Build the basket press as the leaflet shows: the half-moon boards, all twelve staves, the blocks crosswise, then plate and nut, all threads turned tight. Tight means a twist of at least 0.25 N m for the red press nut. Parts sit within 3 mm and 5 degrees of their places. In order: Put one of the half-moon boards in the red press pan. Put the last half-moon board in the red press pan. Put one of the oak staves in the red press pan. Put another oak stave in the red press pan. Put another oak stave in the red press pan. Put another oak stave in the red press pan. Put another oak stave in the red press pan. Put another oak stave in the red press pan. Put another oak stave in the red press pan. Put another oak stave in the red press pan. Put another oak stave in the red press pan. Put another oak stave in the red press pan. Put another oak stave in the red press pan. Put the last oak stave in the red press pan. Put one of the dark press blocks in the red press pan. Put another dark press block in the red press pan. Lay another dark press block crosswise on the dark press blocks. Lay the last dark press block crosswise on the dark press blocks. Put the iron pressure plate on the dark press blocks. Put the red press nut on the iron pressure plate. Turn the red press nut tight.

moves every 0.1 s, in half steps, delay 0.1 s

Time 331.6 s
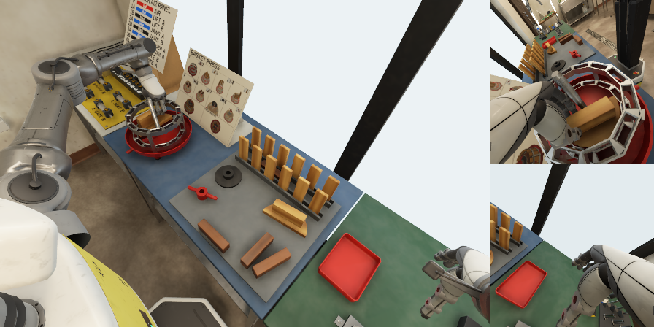C551 R593621276500600500572500570104t509490633i525612635m507613635r489613631e569575171 L407665457483599502423486562023t515469634i525431635m506430635r489454560e376595393

L502520496t500469488
Lt500469488
Lt500469488
Lt500469488
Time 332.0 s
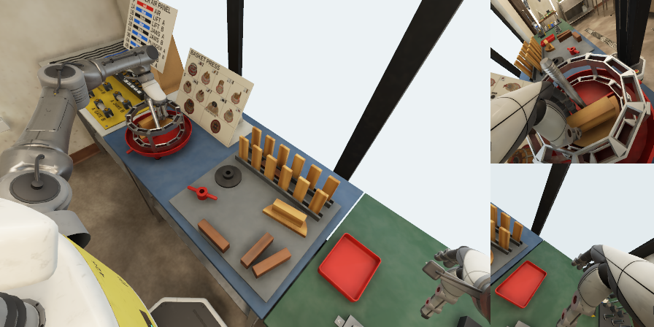C551 R593621276500600500572500570104t509490633i525612635m507613635r489613631e569575171 L408672457483599502423485562023t515469634i525431635m506430635r489454560e377598393

Lt500469488
Lt500469488
L500496496t500469488
L500502496t500469488
L500504496498500502500t500469488
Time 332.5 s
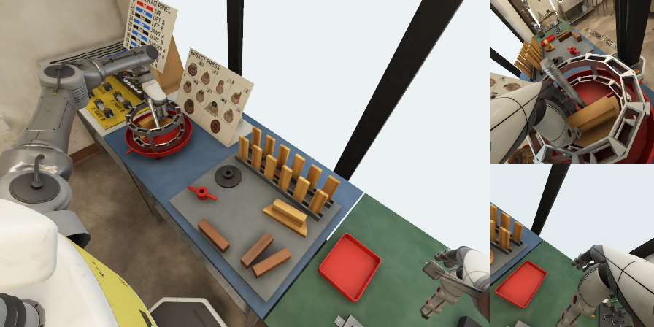C551 R593621276500600500572500570104t509490633i525612635m507613635r489613631e569575171 L408671457483599502423485562023t515469634i525431635m506430635r489454560e377597393

L500502498t500469488e521504509
Lt500469488e514498505
L502496496t500469488
Lt500469488
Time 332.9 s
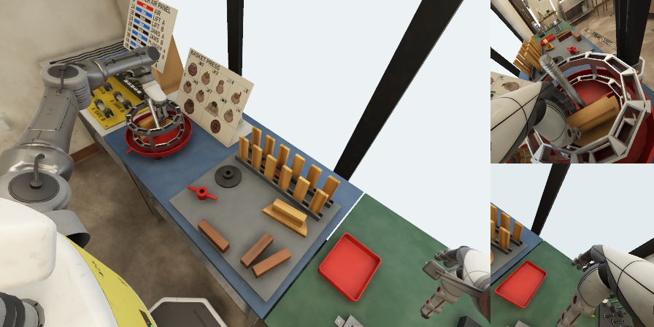C551 R593621276500600500572500570104t509490633i525612635m507613635r489613631e569575171 L408673457483598502423485562023t515469634i525431635m506430635r489454560e379598394

L500498496t499479494i499511497m500510496
Lt500495499i500503499m500503499
Lt500501500i500499500m500499500
hold
Li500499500m500499500
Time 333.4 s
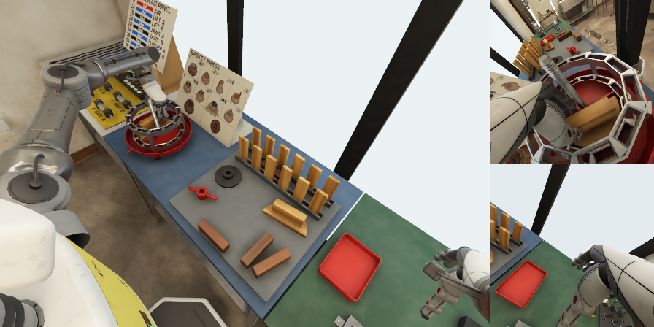C551 R593621276500600500572500570104t509490633i525612635m507613635r489613631e569575171 L408673457482598502423485562026t515471634i526430635m507429635r489454560e379598394

Lt500500499i500499500m500499500
Lt500503500i500496500m500496500
Lt499507500i500493500m500492500r500502504
L500496496t499509500i500491500m500491500r500503507
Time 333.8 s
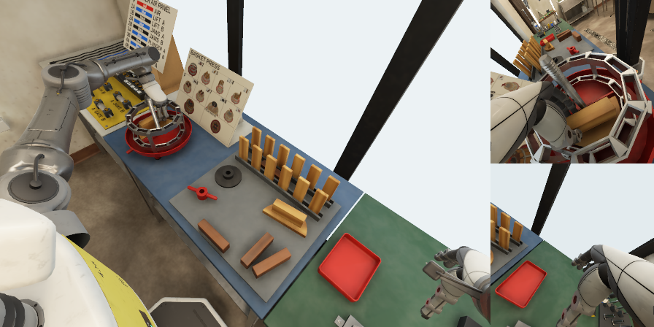C551 R593621276500600500572500570104t509490633i525612635m507613635r489613631e569575171 L408673457482598502423485562029t515472634i526428635m507426635r489454560e379598394

Lt499506500m500495500r500502507
Lr500501506
hold
L498490498r500500502
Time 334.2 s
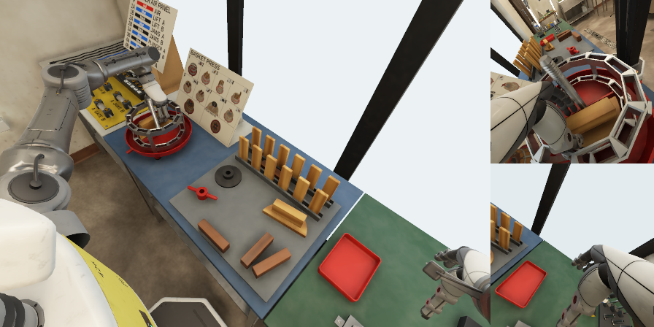C551 R593621276500600500572500570104t509490633i525612635m507613635r489613631e569575171 L408673457482598502423485562046t514480634i526419635m507418635r489457569e379598394

L498464498r500500501
L500432496
L500404496t500501501
L500386496
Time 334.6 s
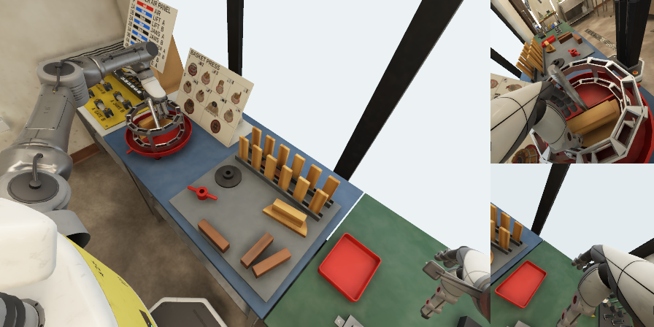C551 R593621276500600500572500570104t509490633i525612635m507613635r489613631e569575171 L408666457482598502423485562045t514480634i526419635m507418635r489457571e377594393

L500380496e504452496
L502384496e510456495
L507392492500502500500e510462497
L521408481500506500500e506466496
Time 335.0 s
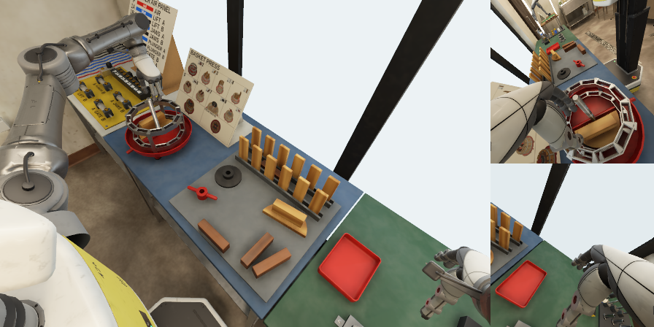C551 R593621276500600500572500569104t509490633i525612635m507613635r489613631e569575171 L408642457482598502423485562046t513480635i526419635m507418635r489457571e375584392

L544446459500514500500e494472492
L566482440500520500500e486488493
L580506429502524500500e488496497
L586518427502524498500e496502500
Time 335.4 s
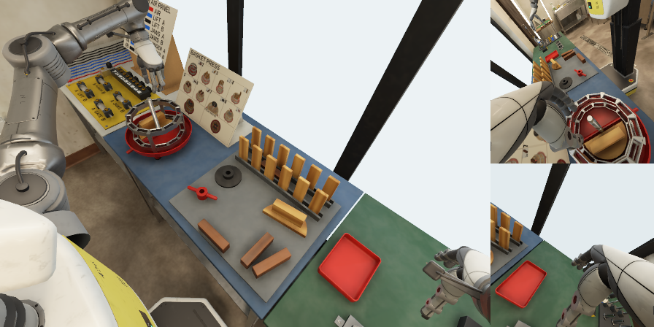C551 R593621276500600500572500570104t509490633i525612635m507613635r489613631e569575171 L416630450483598504429484569045t513480635i526419635m507418635r489457571e373578390

L589522424500526498500e508504503
L589522422500526498500
L589522422502526498500
L587522422500526496500
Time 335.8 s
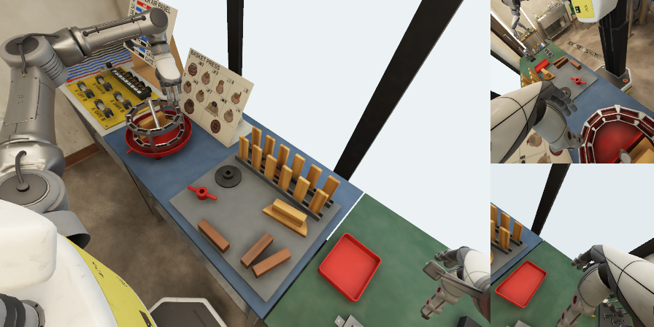C551 R593621276500600500572500569104t509490633i525612635m507613635r489613631e569575171 L435634435484598509443483580045t513480635i526419635m507418635r489457571e372578390

L587522424500526496500
L589522424500526496500e547512517
L587522424502526498500e553510517
L587520424502526498500e561516518
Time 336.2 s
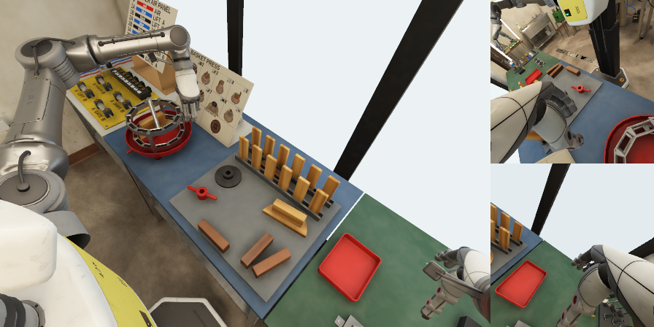C551 R593621276500600500572500570104t509490633i525612635m507613635r489613631e569575171 L451638421487598512457483589045t513480635i526419635m507418635r489457571e379581392

L587520424500526498500e565518516
L585520425500526496500
L584520427500524496500
L586520427502524496500
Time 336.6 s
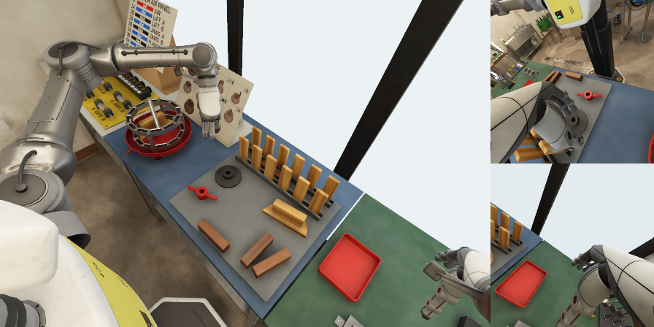C551 R593621276500600500572500569104t509490633i525612635m507613635r489613631e569575171 L472643404491598516477482596045t513480635i526419635m507418635r489457571e392584396

L586520427502526498500e589520506
L586520427500526498500e596518502
L585520425500526498500e596520496
L584520427502526496500e598524492
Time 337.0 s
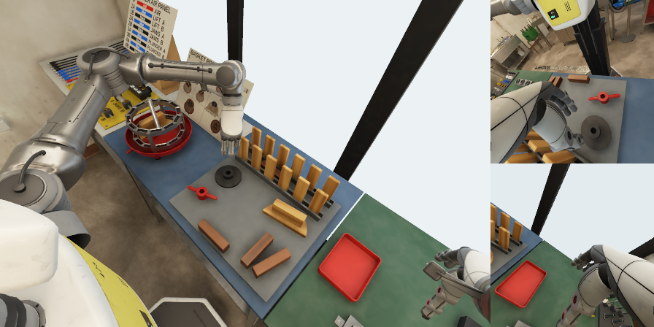C551 R593621276500600500572500569104t509490633i525612635m507613635r489613631e569575171 L489647390495598518492481598045t513480635i526419635m507418635r489457571e410588397

L584520427502526496500e597524486
L584520427500526496500e605524479
L584522427500526496500e607522473
Re504506504 L584520427500526496500e604520465
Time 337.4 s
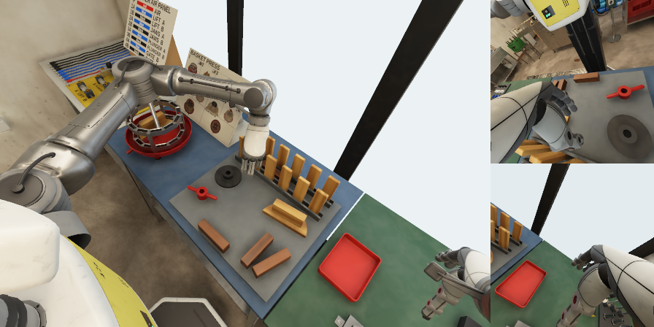C551 R593621276500600500572500569104t509490633i525612635m507613635r489613631e569575171 L510653373500598519513481597045t513480635i526419635m507418635r489457571e431592395

L584520427502526496500e604520457
L582522427502526496500e601524452
L584516429500526496500e601516444
L582522429500524496500
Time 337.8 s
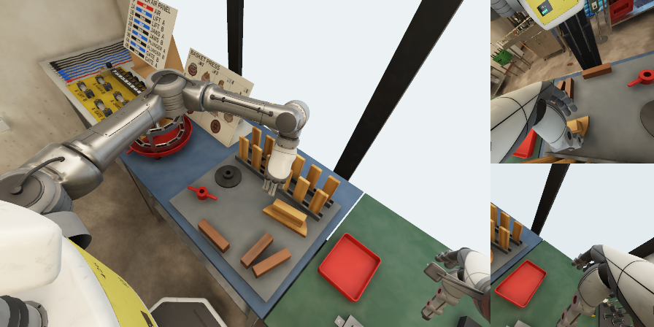C551 R594621276500600500572500569104t509490633i525612635m507613635r489613631e569575171 L528657358505598519531480593045t513480635i526419635m507418635r489457571e452596386

L580526431500524496500
L570532439502522496500
L546544459500514496500
L519546481500508498500
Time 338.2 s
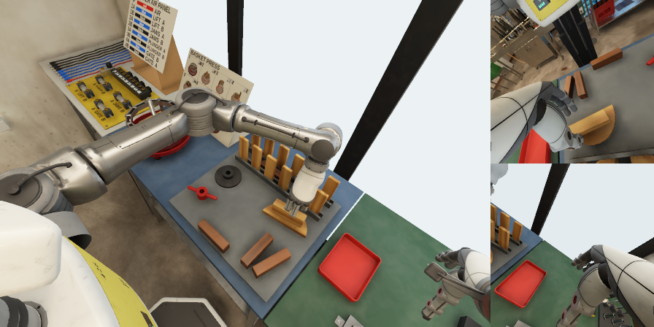C551 R594621276500600500572500569104t509490633i525612635m507613635r489613631e569575171 L546663343510598517547480586045t513480635i526419635m507418635r489457571e472601372

L502528498
L496508502
hold
hold
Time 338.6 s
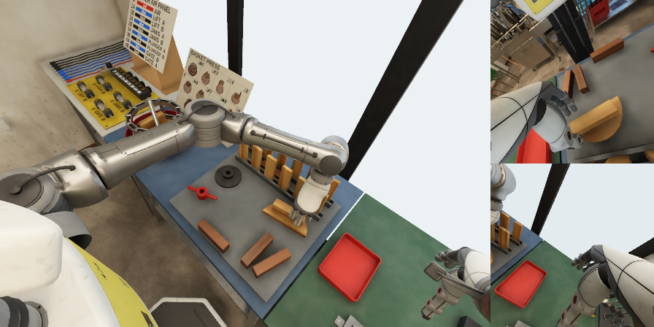C551 R593621276500600500572500570104t509490633i525612635m507613635r489613631e569575171 L549670341511598517550480584045t513480635i526419635m507418635r489457571e475605368

hold
hold
L496498504
L494498504
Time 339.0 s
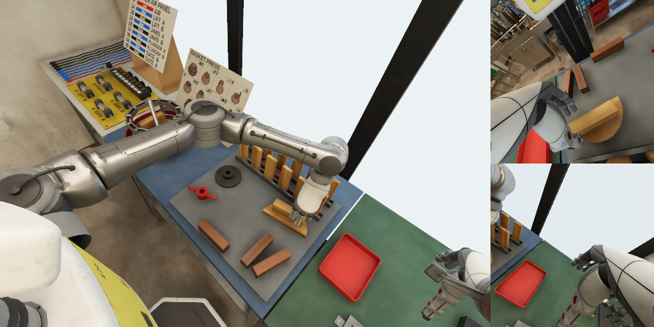C551 R593621276500600500572500569104t509490633i525612635m507613635r489613631e569575171 L549670341511598517550480584045t513480635i526419635m507418635r489457571e475605368

hold
hold
L496498500
hold
L496508500t501495500i500503500m500503500e502498496
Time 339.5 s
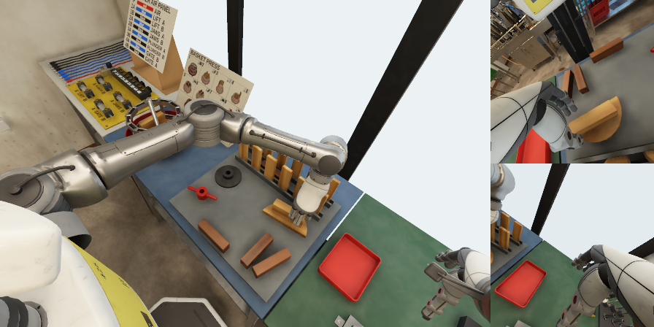C551 R593621276500600500572500570104t509490633i525612635m507613635r489613631e569575171 L549670341511598517550480584045t513480635i526419635m507418635r489457571e475605369

L494526502502500498500t501494500i500505500m500505500
L494538502t501494500i500505500
L494542500t501494500i500505500m500505500
L496532500t501495500i500505500m500505500
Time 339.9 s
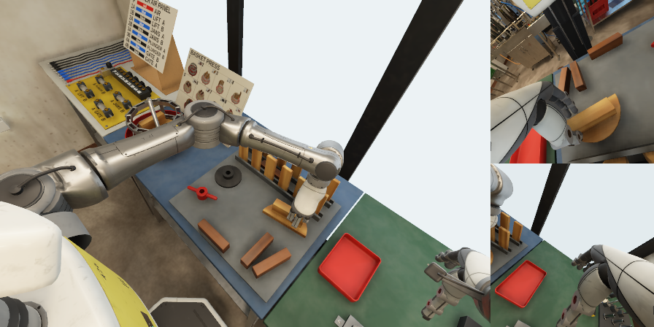C551 R593621276500600500572500570104t509490633i525612635m507613635r489613631e569575171 L548676341512598518550479584034t514474635i526424635m507423635r489457571e474606369

L496514500t501495500i500505500m500505500
L496502498t501495500i500506500m500499500
Lt500495499i499502500m500502500
Lt502482494i499507497m500508497r500499498
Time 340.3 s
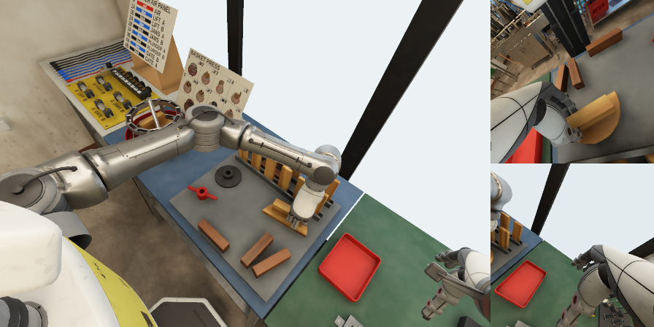C551 R593621276500600500572500570104t509490633i525612635m507613635r489613631e569575171 L548679342512598518549479584027t515470635i526429636m507426635r489457571e474609368

Lt503470489i498513495m499514495r500500497
Lt504466486i498516494m499515493r500500497
Lt503467487i497517495m499516494r500500497
Lt503468487r500500497
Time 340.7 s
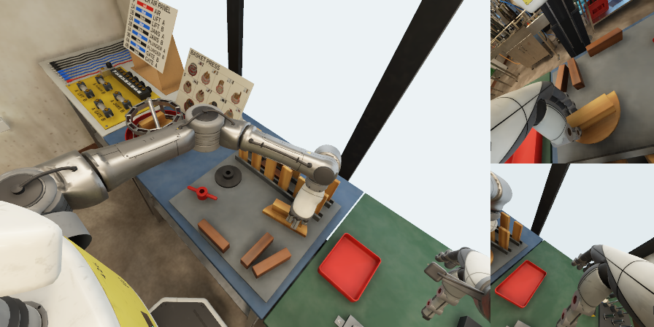C551 R593621276500600500572500570104t509490633i525612635m507613635r489613631e569575171 L548679341512598518550479584023t516468634i526429635m506428635r489457568e474609368

Lt503468487r500499497
Lt503468487r500499497
L496486500t503468487r500499497
L496460500t503468487r500499497
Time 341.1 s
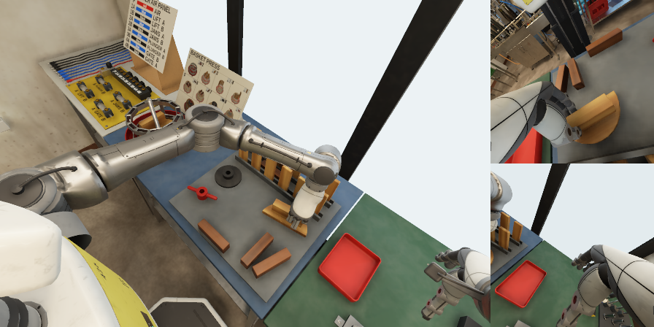C551 R593621276500600500572500570104t509490633i525612635m507613635r489613631e569575171 L548679341512598517550479584023t516468634i525429635m506428635r489455564e474609368

L494432502500496498500t503468487
L488412507500490500500t502469487i498518494r500499498e491450515
L477414513500482500500t502469487r500499499
L467438518500470500500t502469487r500499499
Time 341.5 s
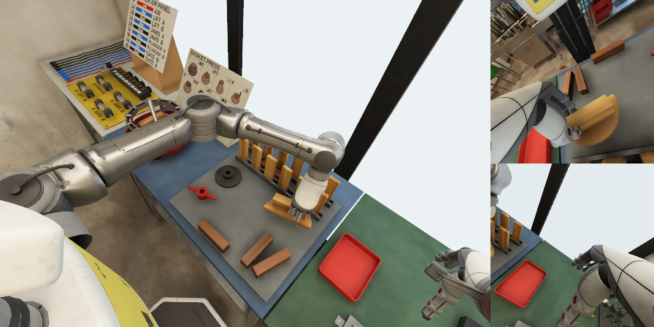C551 R593621276500600500572500570104t509490633i525612635m507613635r489613631e569575171 L547665342511598518545479586023t516467634i525428636m506428635r489454561e472603371

L459466525498464502500t502469488
L460482527498462502500t502469488
L460490527498460502500t502469487
L459490525498460500500t501469487e446490537
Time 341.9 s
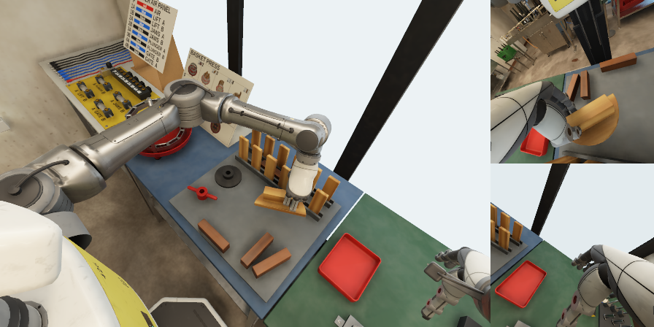C551 R593621276500600500572500570104t509490633i525612635m507613635r489613631e569575171 L540659347507598520525479595023t516467634i525428636m506428635r489453560e462598380

L457490525500462500500t501469487
L457490525500462502500t501469488
L460490527498462502500t501469488
L460490527498462500500t501469488
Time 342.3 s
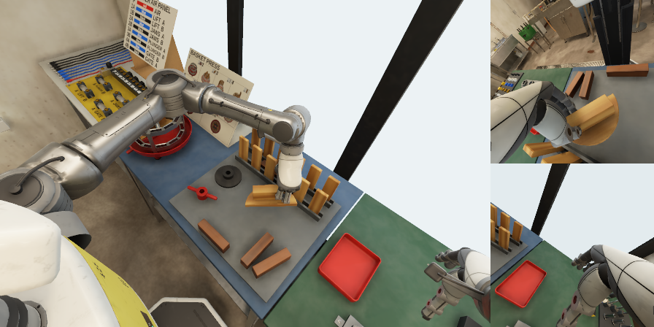C551 R593621276500600500572500570104t509490633i525612635m507613635r489613631e569575171 L531657353499598521494479598023t516467634i525428636m506428635r489453560e450595387

L458490527498462500500t501469487i499518494
L458488527498460500500t501469487
L460488527498460502500t500469487e447482517
L460490527498462502500t500469487m500516493
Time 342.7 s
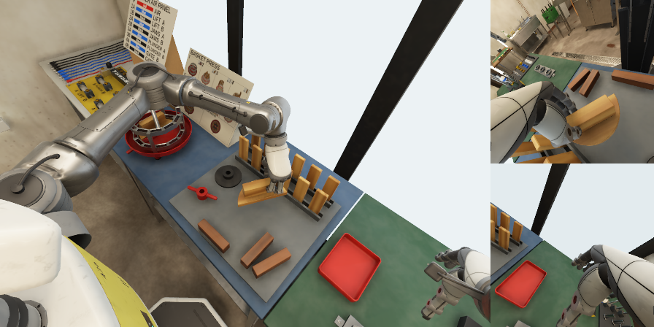C551 R593621276500600500572500570104t509490633i525612635m507613635r489613631e569575171 L522655358494598518466481592023t516467634i526429636m506428635r489453560e437594393

L460490527498462500500t500470488
L458490527500462500500t500470488
L456490527500462502500t500470488
L458490527498462500500t500470488
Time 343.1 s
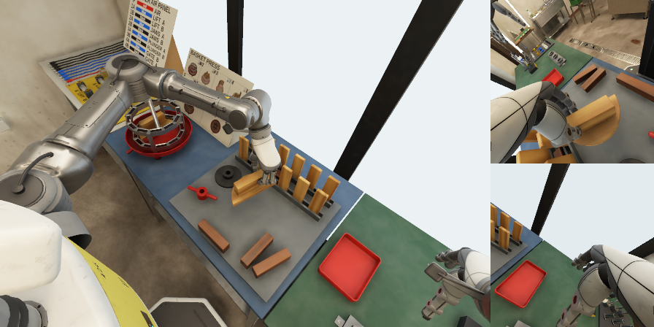C551 R593621276500600500572500570104t509490633i525612635m507613635r489613631e569575171 L514654364488598515442481579023t516467634i527429635m507428635r489453560e424590396

L460490527498462500500t500470488
L460490527498462500500t500470488
L458490527498460500500t500470488
L457490525500460500500t500470488
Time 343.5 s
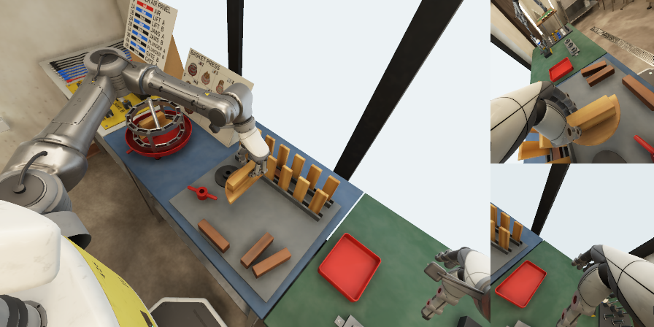C551 R593621276500600500572500570104t509490633i525612635m507613635r489613631e569575171 L506652370485598510422482560023t516467634i527429635m507428635r489453560e411588397

L458490527500462502500t500470488
L458490527498462500500t500470488e450482495
L458490527498462500500t500470488
L460488527500462500500t500470488
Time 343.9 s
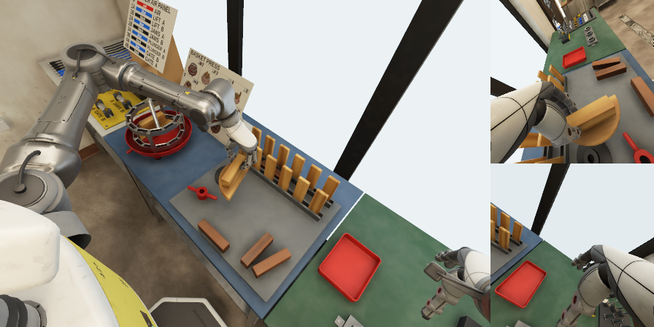C551 R593621276500600500572500570104t509490633i525612635m507613635r489613631e569575171 L497651375483598505408482535023t516467634i527429635m507428635r489453560e398585397

L458490527500462500500t500470488
L458490527500462500500t500470488
L458490527498462500500t500470488
L459490525498462500500t500470488
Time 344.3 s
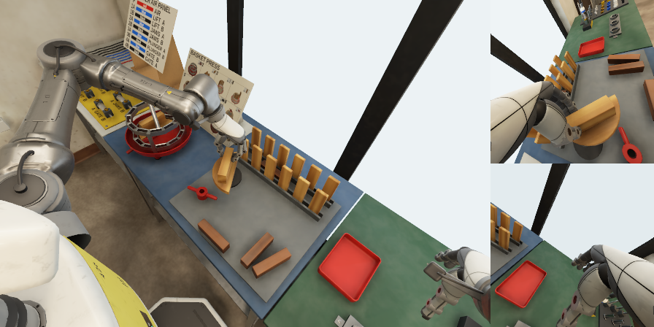C551 R593621276500600500572500570104t509490633i525612635m507613635r489613631e569575171 L488649381482598499402482508023t516467634i527429635m507428635r489453560e387582395

L459490525500460500500t500470488
L458490527500460500500t500470488
L458490527500462500500t500470488
L457490525500462500500t500470488
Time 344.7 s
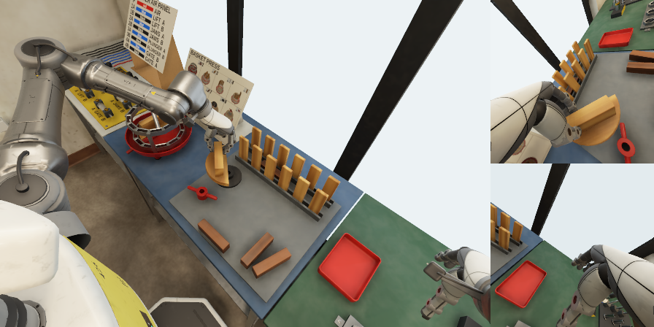C551 R593621276500600500572500570104t509490633i525612635m507613635r489613631e569575171 L480648386483598494404482480023t516467634i527429635m507428635r489453560e377580392

L457490525500462500500t500470488
L457490525500462498500t500470488
L458490527500462498500t500470488
L457490525500462500500t500470488
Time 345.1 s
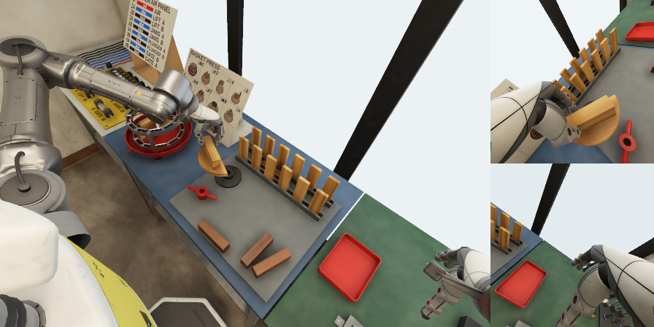C551 R593621276500600500572500570104t509490633i525612635m507613635r489613631e569575171 L473646391486599490411483457023t516467634i527429635m507428635r489453560e368578388

L459490525498462500500t500470488
L459490525500462500500t500470488
L457490525500460500500t499470488
L457490525500460500500t499470488
